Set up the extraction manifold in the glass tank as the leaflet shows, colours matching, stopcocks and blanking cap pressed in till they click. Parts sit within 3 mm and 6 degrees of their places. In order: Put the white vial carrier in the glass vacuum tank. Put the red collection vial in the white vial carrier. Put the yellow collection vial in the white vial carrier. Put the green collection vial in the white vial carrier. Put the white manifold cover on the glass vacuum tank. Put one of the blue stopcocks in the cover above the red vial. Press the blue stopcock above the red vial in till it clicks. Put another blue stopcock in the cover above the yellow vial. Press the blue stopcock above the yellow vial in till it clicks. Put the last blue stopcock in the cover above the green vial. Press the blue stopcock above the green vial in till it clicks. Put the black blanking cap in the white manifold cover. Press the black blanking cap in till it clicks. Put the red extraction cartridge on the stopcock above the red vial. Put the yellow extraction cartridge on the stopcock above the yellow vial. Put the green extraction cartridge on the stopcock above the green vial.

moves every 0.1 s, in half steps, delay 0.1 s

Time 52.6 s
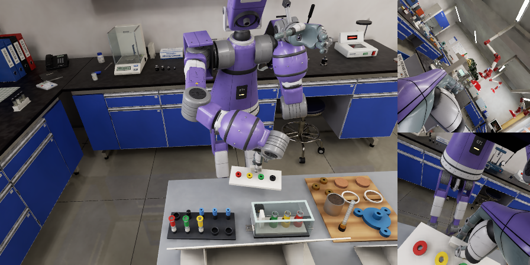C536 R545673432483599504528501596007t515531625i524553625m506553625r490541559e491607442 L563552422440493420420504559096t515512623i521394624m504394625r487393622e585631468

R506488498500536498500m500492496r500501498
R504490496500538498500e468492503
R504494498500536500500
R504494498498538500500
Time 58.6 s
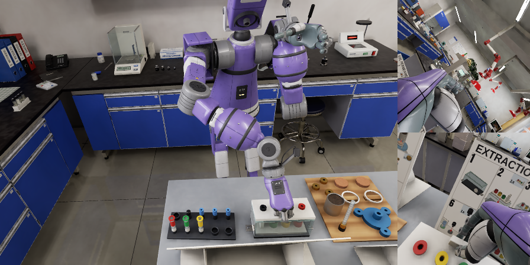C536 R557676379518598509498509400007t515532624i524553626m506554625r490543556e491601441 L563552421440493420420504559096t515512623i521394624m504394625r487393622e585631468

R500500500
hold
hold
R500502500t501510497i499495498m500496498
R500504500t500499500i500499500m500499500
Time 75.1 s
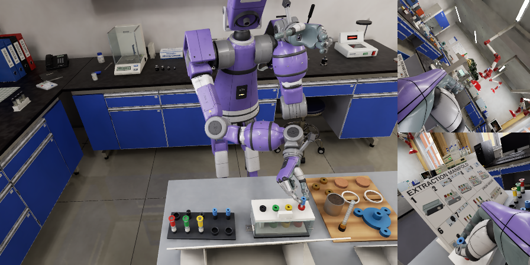C536 R573670389536557427410500456003t515535625i516560625m507545563r490542556e512651468 L563552422440493420420504559096t515512623i521394624m504394625r487393622e585631468

R500512500
R500522500t501509497i501492497r500501500
R500518500t500503499i500497499r500501500
R500508500t500499500i500501500r500499500
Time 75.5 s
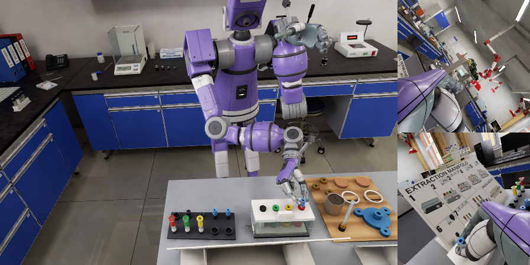C536 R573673389536557427410500456003t515535625i516560625m507545563r490543556e512652468 L563552422440493420420504559096t515512623i521394624m504394625r487393622e585631468

R500504500t500499500i500501500r500499500
R500500500t500498500i500502500
R502484500t500498500i500502500
R506468502t500494500i500505500m500500502r500500502
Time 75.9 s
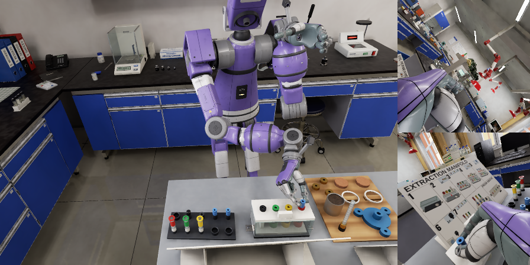C536 R573673389536557427410500456006t515533625i516562625m507545563r490542556e512652469 L563552422440492420420504559096t515512623i521394624m504394625r487393622e585631468

R516474508r500499505e510484488
R526488513i499502500m500499507r500499505e516480484
R520504508t500499500m500499504r500499506e512484488
R508514504m500500504r500499505e504494494
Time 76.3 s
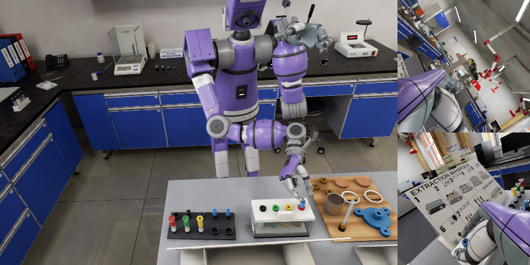C536 R576669390536557427410500456013t515527625i515566625m507544565r490541560e514649466 L563552422440492420420504559096t515512623i521394624m504394625r487393622e585631468

R498512502m500500502r500499504e498500498
R496514504e496504502
R498518506i500501500m500500502r500500501
R498522506m500500502
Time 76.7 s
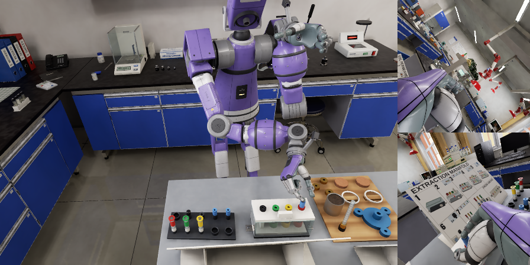C536 R577670391536557426410500456012t515527625i516565625m507544570r490540565e514648466 L563552422440492420420504559096t515512623i521394624m504394625r487393622e585631468

R496526506m500500502
R496526504m500500504
R496526504i496501500
hold
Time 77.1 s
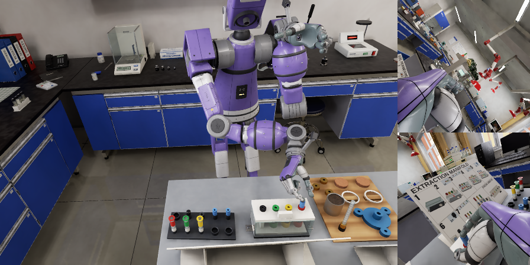C536 R577671392537556425411499455012t515527625i518566625m507544572r490540566e513649466 L563552422440493420420504559096t515512623i521394624m504394625r487393622e585631469

Ri495501500
hold
R498522502t500499500i496503501
R500504498
R496488494i495503501
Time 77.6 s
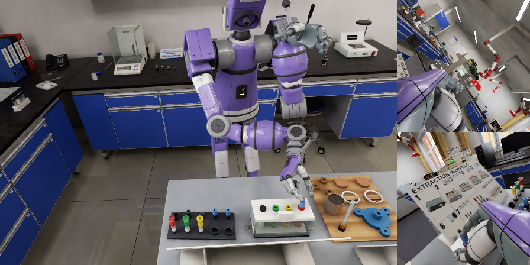C536 R577671392537556425411498455013t515527625i518566626m507544575r490540566e513649466 L563552422440493420420504559096t515512623i521394624m504394625r487393622e585632469

R464486499i494502500
R426492510502504498500i495502499e428516498
R402504518i498501499e408520504
R400512522500502500500i500499499e404520514
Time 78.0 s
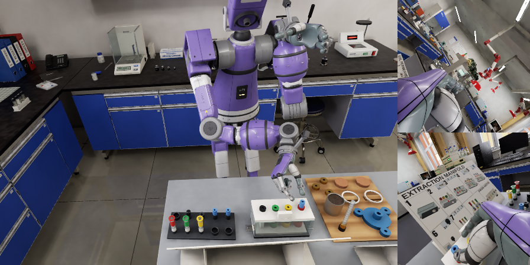C536 R566669393536557426410500456015t515526625i514569626m507544575r490540566e506651465 L563552422440493420420504560096t515512623i521394624m504394625r487393622e585631468

R400514520500502500500e404516520
R398518522i500499500e403512526
R400518522500502500500e407506528
R398518522500504500500e407500530
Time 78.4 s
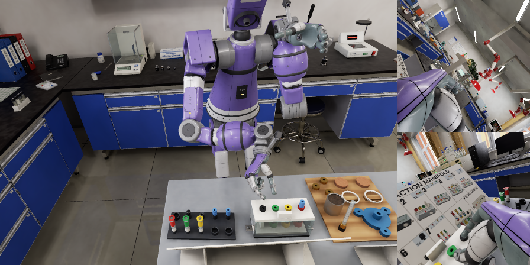C536 R545672398535557426410500457014t515526625i515568625m507544575r490540566e485654469 L563552422440492420420504560096t515512623i521394624m504394625r487393622e585631468

R398518522e407494534
R402516520500502500500e411486536
R400516520e411480538
R404516520500502500500
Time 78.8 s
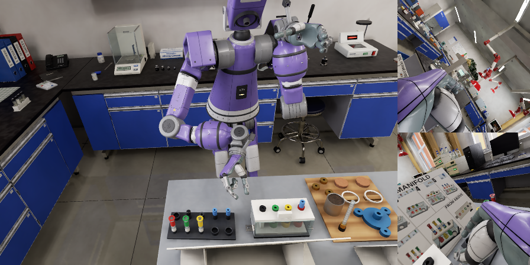C536 R523676402534557425409500459014t515526625i515568626m507544575r490540566e464653477 L563552422440492420420504560096t515512623i521394624m504394625r487393622e585631468

R406518522e427484554
R414516520500504500500
R432516516
R450514509
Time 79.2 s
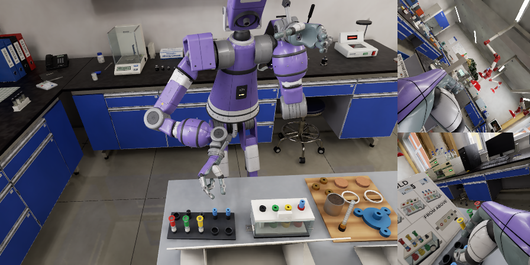C536 R503679407532557425408500461014t515526625i515568626m507544575r490540566e448649487 L563552422440492420420504560096t515512623i521394624m504394625r487393622e585631468

R474510505e484496518
R492504502
hold
hold
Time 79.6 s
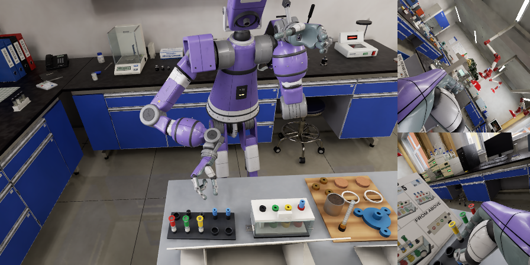C536 R498681408532557425408500461014t515526625i515568626m507544575r490540566e443646491 L563552422440492420420504559096t515512623i521394624m504394625r487393622e585631468

R504516492
R508532482e522522504
R510540478e532532509
R510542478
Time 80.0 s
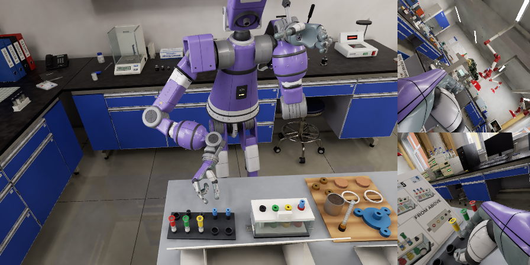C536 R499685405532557425408500461014t515526625i515568626m507544575r490540566e445649491 L563552422440492420420504559096t515512623i521394624m504394625r487393622e585631468

R510540482
R508530484t500504500i500496500
R504520490t500506500i501494500e518514504
R502510496i501494500
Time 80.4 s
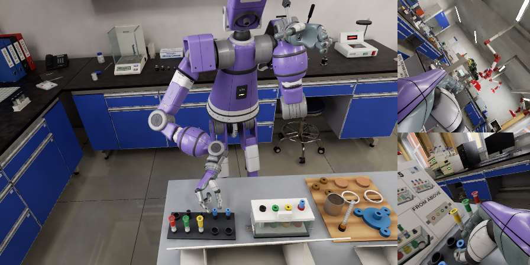C536 R501692401532557425408500461012t515528625i515566626m507544575r490540566e451654491 L563552422440493420420504559096t515512623i521394624m504394625r487393622e585631468

Rt500506500i501494500
Rt500505500i500494500
Rt500505500i500496500
Rt501504498i501495498m500500499
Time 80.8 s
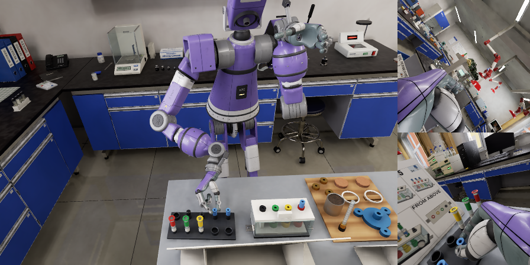C536 R501693401532557425408500461004t515533625i515560626m507544575r490540566e452655492 L563552422440492420420504559096t515512623i521394624m504394625r487393622e585631468

Rt501508497i502491497m500500497r500500498
Rt501512495i502488495r500500497
Rt501512496m500500497
Rt501512496i502488496m500500497r500500497
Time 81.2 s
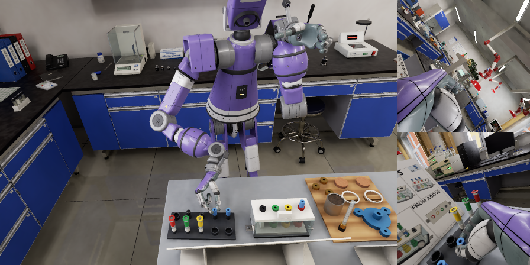C536 R501693401532557425408500461003t515534624i516559625m507544572r490540563e452655492 L563552422440493420420504559096t515512623i521394624m504394625r487393622e585631468

R500498500m500500497r500500497
R500482500m500500497
R500462500t501512497m500500497r500500497
R504440498
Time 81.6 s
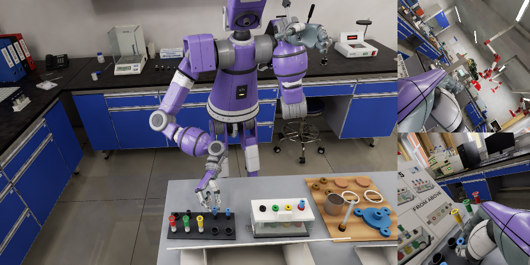C536 R501690401532557425408500461003t515534624i516559626m507544568r490540560e452654492 L563552422440493420420504559096t515512623i521394624m504394625r487393622e585631468

R514426496i501488496m500500497r500501497e496488478
R540428491e519496466
R564440487500498502500t502512496m500500497
R582448482m500500497r500501499
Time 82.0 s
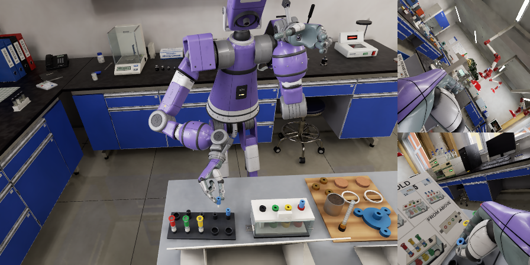C536 R507676399532557425408500461003t515534624i516559625m507544565r490541557e452653488 L563552422440492420420504559096t515512623i521394624m504394625r487393622e585631468

R590462484500498500500
R592470482e579512456
R592474482500498500500m500501499r500501499e579504456
R594474482500496500500e583502460
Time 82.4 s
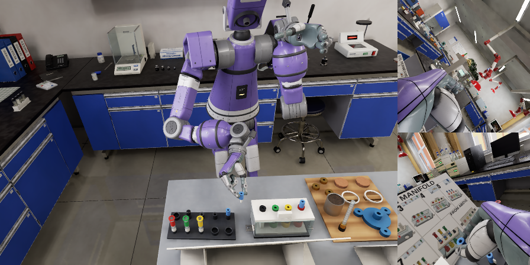C536 R527667396533558425409500459003t515534624i516559625m507544563r490542556e468656479 L563552422441492420420504559096t515512623i521394624m504394625r487393622e585631468

R596478482e585498464
R594480482500498498500e585492468
R594482482500496498500e585488472
R590490482e582486478
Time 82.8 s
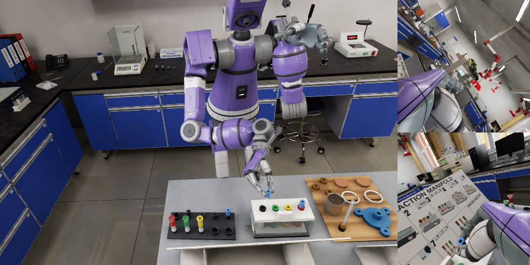C536 R547663392535557426409500458003t515534624i516559625m507545562r490543556e487655470 L563552422441492420420504559096t515512623i521394624m504394625r487393622e585631468

R584500484e576486484
R552516491500498500500
R520528498
R502522500
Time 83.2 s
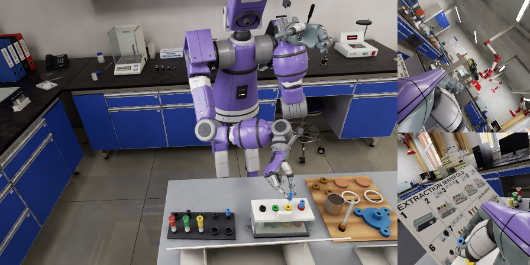C536 R562664389536558427410500456003t515534624i516559625m507545562r490543556e502653467 L564552422441493420420504559096t515512623i521394624m504394625r487393622e585631468

hold
hold
hold
R500506500
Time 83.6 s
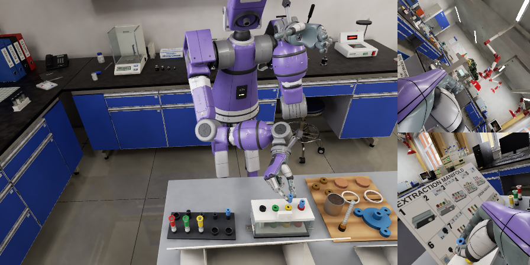C536 R562666389536558427410500456003t515534624i516559625m507545562r490543556e502654468 L563552422440492420420504559096t515512623i521394624m504394625r487393622e585631468

R500510500
R502512500
R502512500
R500512500
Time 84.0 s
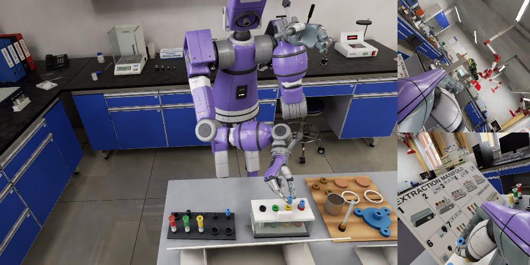C536 R562668389536558427410500456003t515534624i516559625m507545562r490543556e502654469 L563552422440493420420504559096t515512623i521394624m504394625r487393622e585631468

R500510500
R500506500
R500502500
hold
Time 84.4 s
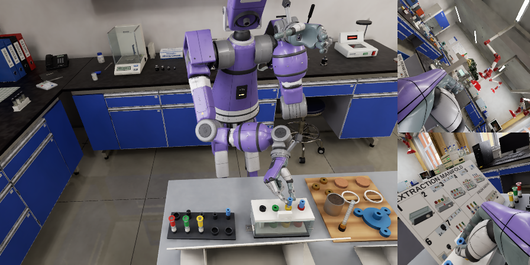C536 R562670389536558427410500456003t515534624i516559625m507545562r490543556e502655469 L563552422440493420420504559096t515512623i521394624m504394625r487393622e585631468

hold
R500510500
R500520500t501509498i502491497
R500518500t500503499i500497499
R500510500t500499500i500501500
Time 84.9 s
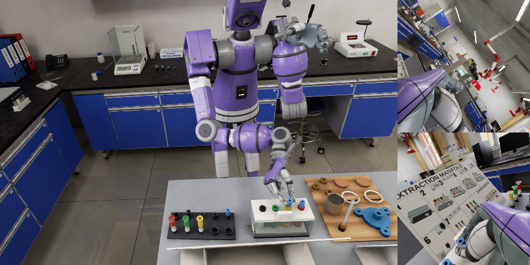C536 R562672389536558427410500456003t515534624i516559626m507545562r490543556e503655470 L563552422440493420420504559096t515512623i521394624m504394625r487393622e585631468

R500504500t500499500
R500500500t500498500i500502500
R502484500t500498500i500502500
R506470502t500495500i499506500m500500502r500499502
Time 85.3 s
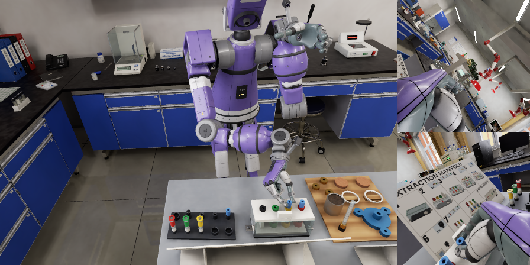C536 R562673389536558427410500456006t515532625i516561626m507545562r490543556e503655470 L563552422440493420420504559096t515512623i521394624m504394625r487393622e585631468

R518474508i499505500m500497504r500499505e512490492
R526488511t500497500m499500505r500499505
R518502510m499499508r500499505
R506514504r500499505
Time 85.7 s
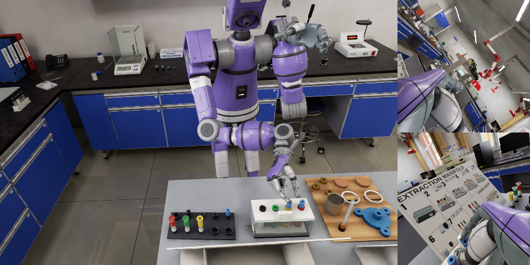C536 R565669390536558427410500456012t515527625i515567626m507543566r490542560e505654469 L563552422440492420420504559096t515512623i521394624m504394625r487393622e585631468

R500516502i500499500m500501504r500499505
R498514504m500500502
R498518504m500500502
R498522504m500500502
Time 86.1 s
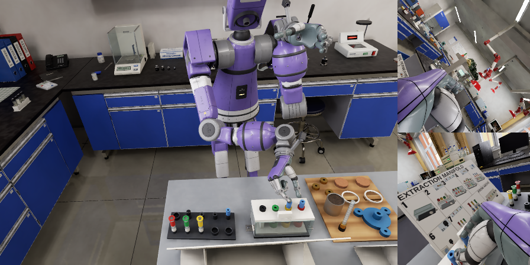C536 R566670391536557426410500456013t515527624i516566626m506544572r490540565e506655470 L563552422440492420420504559096t515512623i521394624m504394625r487393622e585631468

R496526506m500500502
R496528506
R496528506
Ri496501499
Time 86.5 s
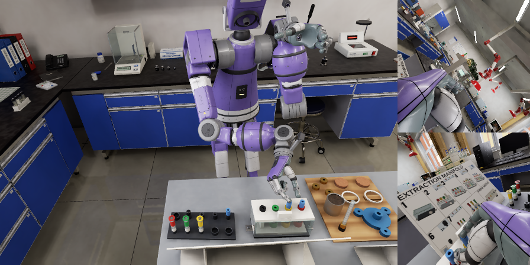C536 R566671392536556425410499456012t515527624i518566626m506544574r490540566e505655471 L563552422440493420420504559096t515512623i521394624m504394625r487393622e585631468

hold
Ri495501499
R498522502t500499500i496502500
R500504498i495502500
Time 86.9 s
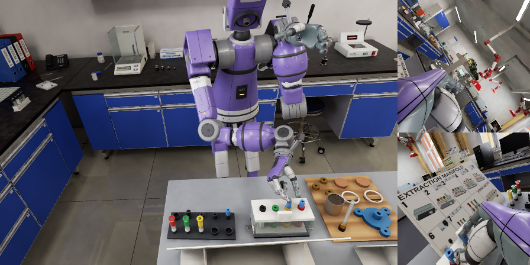C536 R566671392536555425410498455013t515527624i518566625m506543574r490540566e505655471 L563552422440493420420504559096t515512623i521394624m504394625r487393622e585631468

R496488496
R464488505i495501500e468500497
R424496518502504498500i495501500e430512508
R405510526i498500500e412518522
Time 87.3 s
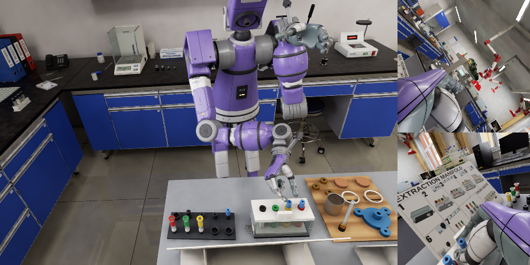C536 R561669392536558426410500456014t515526624i515568625m506543574r490540566e503655470 L564552422440492420420504559096t515512623i521394624m504394625r487393622e585631468

R403518526500504500500i500499500e411518530
R403520526e409512532
R405524528500502500500e409506536
R405522528500504500500e411500538
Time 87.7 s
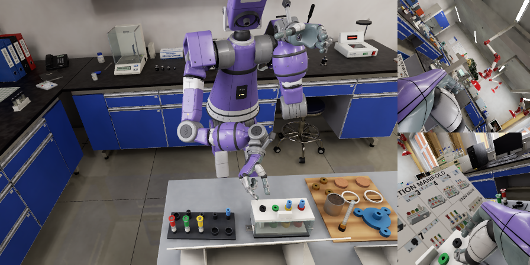C536 R539673398534557426409500458014t515526624i515568625m506543574r490540566e483659476 L563552422440492420420504560096t515512623i521394624m504394625r487393622e585631468

R405522526e415492540
R409524526e419488540
R417522524500502500500e427484538
R434522519500504500500e443484531
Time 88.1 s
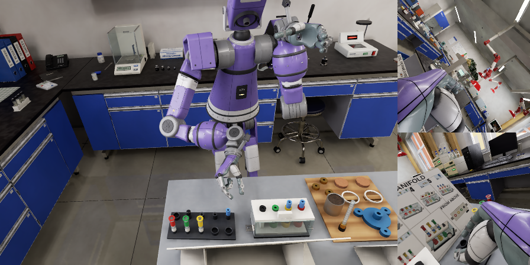C536 R519678404533557425409500460014t515526624i515568625m506543574r490540566e463658485 L563552422440492420420504560096t515512623i521394624m504394625r487393622e585631468

R452516513
R476510507
R492506502
hold
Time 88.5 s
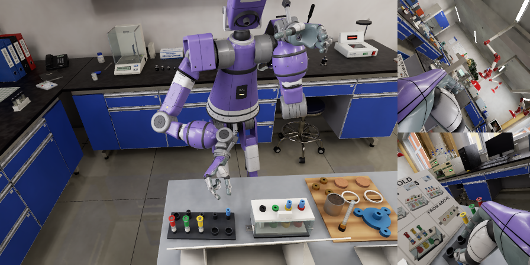C536 R510680407532557425408500461014t515526624i515568625m506543574r490540566e454655490 L563552422440492420420504559096t515512623i521394624m504394625r487393622e585631468

R500502500
hold
hold
hold
R500502500
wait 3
R504516492
R508530484
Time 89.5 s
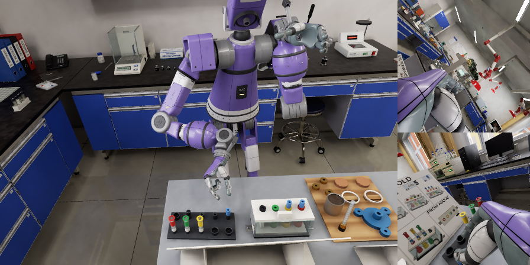C536 R510681407532557425408500461014t515526624i515568625m506543574r490540566e454655490 L563552422440492420420504559096t515512623i521394624m504394625r487393622e585631468

R510540480
R510542478
R510538480
R508530484t500503500i500497500e514504490
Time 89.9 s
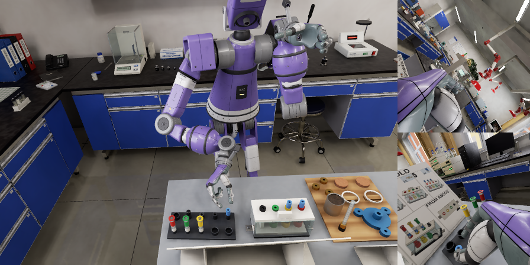C536 R512689402532557425408500461014t515526624i515568625m506543574r490540566e459657489 L563552422440493420420504559096t515512623i521394624m504394625r487393622e585631468

R504518490t500505500i501495500
R500508496t500505500i501494500
Rt500505500i501494500
R500502500t500504500i500495500
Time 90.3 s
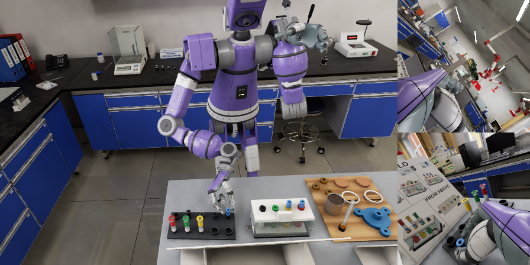C536 R513693400532557424408500461008t515530624i515564626m506543574r490540566e461658488 L563552422440493420420504559096t515512623i521394624m504394625r487393622e585631468

Rt500504500i500495500
Rt500502499i500498499
Rt500506498i501494498m500500499r500500499
Rt501510496i502490496m500500497r500500497
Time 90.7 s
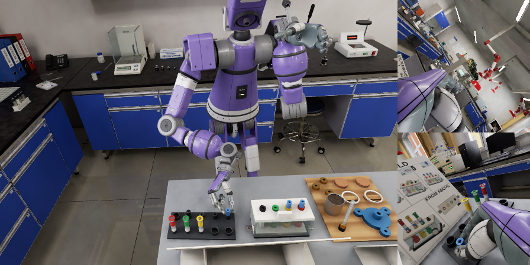C536 R513693400532557425408500461004t515532625i515560626m506543574r490540566e461658488 L563552422440492420420504559096t515512623i521394624m504394625r487393622e585631468

Rt501512496i502489496
Rm500500497r500500497
Rm500500497r500500497
Rm500500497
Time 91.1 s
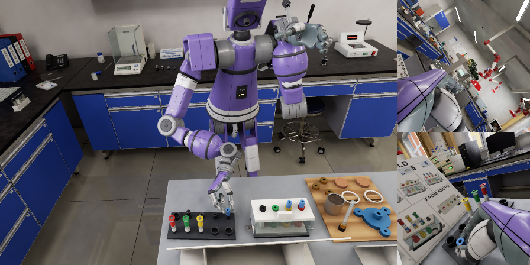C536 R513693400532557425408500461003t515533624i516559625m506544571r490540563e461658488 L563552422440493420420504559096t515512623i521394624m504394625r487393622e585631468

Rm500500497r500500497
R502498500
Rm500500497r500501497
hold
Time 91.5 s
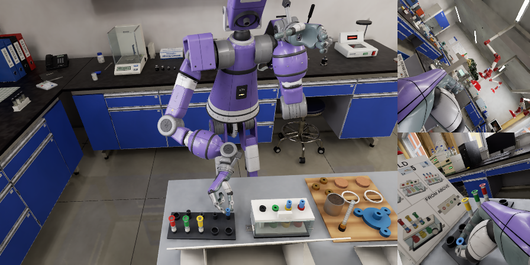C536 R513693400532557425408500461003t515533624i516559625m506544568r490541559e461658488 L563552422440493420420504559096t515512623i521394624m504394625r487393622e585631468

hold
R500482500m500500497r500501498
R500460500
R502436498
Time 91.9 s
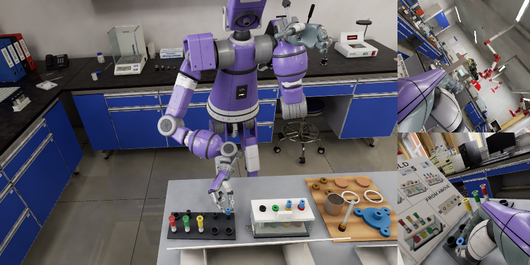C536 R513692400532557425408500461003t515534624i516559625m507544565r490542557e461658488 L563552422440493420420504559096t515512623i521394624m504394625r487393622e585631468

R512422496m500501499r500501499e498486478
R534420489500498500500e519490466
R558430483e543498459
R576442478500498500500e565502453
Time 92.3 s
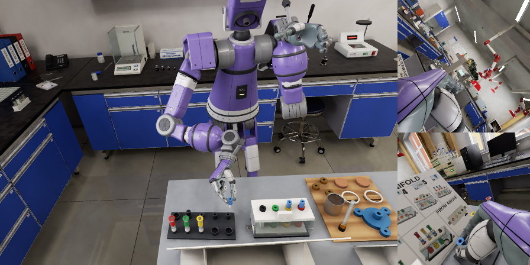C536 R517676399533557425408500460003t515534624i516559625m507545563r490543555e461656483 L563552422440492420420504559096t515512623i521394624m504394625r487393622e585631468

R583454476500496500500e575500454
R587462474500496500500e579498458
R587466474500496500500e581492460
R589476476500496500500e581490466
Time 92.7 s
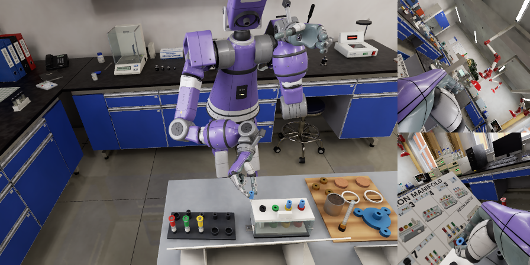C536 R534665394534557426409500458003t515534624i516559625m507545563r490543555e477656473 L563552422441492420420504559096t515512623i521394624m504394625r487393622e585631468

R584488478500496500500e575490474
R554510485e546496489
R520528494
R504524500
